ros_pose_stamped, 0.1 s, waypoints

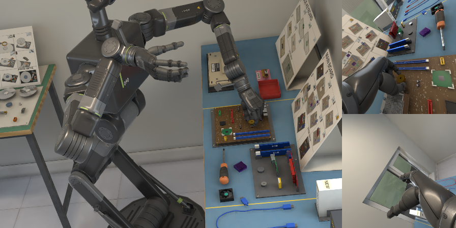R 456 -267 651, 87 49 1, 49 -87 -5, 96, tips 15 -12 123, 21 106 124, 4 106 125, -13 107 122, -28 104 102. L 457 210 47, 1 -1 -100, -84 54 -1, 15, tips 16 -25 124, 15 -68 125, 7 -43 69, -10 -40 60, -21 -39 55. Base. Camera 1125 -1438 1435, -43 68 -59, 89 43 -16
right_pose: {position: {x: 0.4565, y: -0.2671, z: 0.6513}, orientation: {x: -0.687, y: -0.160, z: -0.682, w: 0.195}}
right_gripper: {position: 0.0960}
right_thumb: {thumb_x: 0.0149, thumb_y: -0.0120, thumb_z: 0.1231}
right_index: {index_x: 0.0211, index_y: 0.1057, index_z: 0.1242}
right_middle: {middle_x: 0.0039, middle_y: 0.1063, middle_z: 0.1253}
right_ring: {ring_x: -0.0125, ring_y: 0.1067, ring_z: 0.1216}
right_little: {little_x: -0.0282, little_y: 0.1044, little_z: 0.1022}
left_pose: {position: {x: 0.4571, y: 0.2099, z: 0.0474}, orientation: {x: -0.480, y: 0.877, z: -0.004, w: 0.002}}
left_gripper: {position: 0.0152}
left_thumb: {thumb_x: 0.0162, thumb_y: -0.0255, thumb_z: 0.1239}
left_index: {index_x: 0.0150, index_y: -0.0679, index_z: 0.1254}
left_middle: {middle_x: 0.0069, middle_y: -0.0434, middle_z: 0.0687}
left_ring: {ring_x: -0.0095, ring_y: -0.0403, ring_z: 0.0604}
left_little: {little_x: -0.0212, little_y: -0.0392, little_z: 0.0550}
base: {forward: 0.0000, left: 0.0000, turn_left: 0.000}

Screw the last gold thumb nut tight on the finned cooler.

right_pose: {position: {x: 0.4562, y: -0.2670, z: 0.6512}, orientation: {x: -0.686, y: -0.161, z: -0.682, w: 0.195}}
left_pose: {position: {x: 0.4565, y: 0.2090, z: 0.0469}, orientation: {x: -0.530, y: 0.848, z: -0.004, w: 0.003}}
left_gripper: {position: 0.0172}
left_thumb: {thumb_x: 0.0161, thumb_y: -0.0253, thumb_z: 0.1239}
left_index: {index_x: 0.0150, index_y: -0.0687, index_z: 0.1254}
left_middle: {middle_x: 0.0059, middle_y: -0.0445, middle_z: 0.0713}
left_ring: {ring_x: -0.0096, ring_y: -0.0404, ring_z: 0.0631}
left_little: {little_x: -0.0206, little_y: -0.0384, little_z: 0.0563}
base: {forward: -0.0002, left: 0.0005, turn_left: 0.000}
